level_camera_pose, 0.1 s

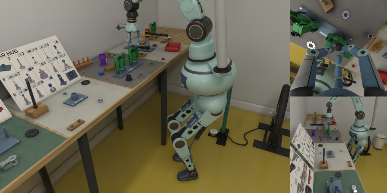R -103 479 1522, -4 100 -7, 51 7 86, 23, tips 0 -19 146, 17 9 146, -17 10 146. Base. Camera 1428, -2 50 87, 100 4 0
R474620631496600493551507586023t500500500i500500500m500500500 B500500500

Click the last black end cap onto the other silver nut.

R474619630499600500551501586024t500499500i501500500m500501500
